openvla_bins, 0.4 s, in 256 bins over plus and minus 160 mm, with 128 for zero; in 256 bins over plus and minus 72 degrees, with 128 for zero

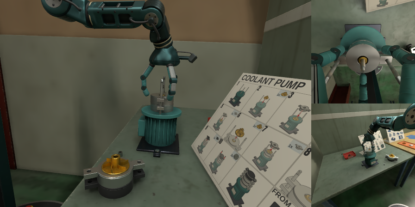R 24 -36 603, -5 97 23, -60 16 -78, 90, tips 0 -53 153, 46 27 152, -46 27 152. Base. Camera 287, 5 -97 -23

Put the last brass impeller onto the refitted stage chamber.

130 80 117 128 128 128 155 128 128 128 128 128 128 128 128 128 128 128 128
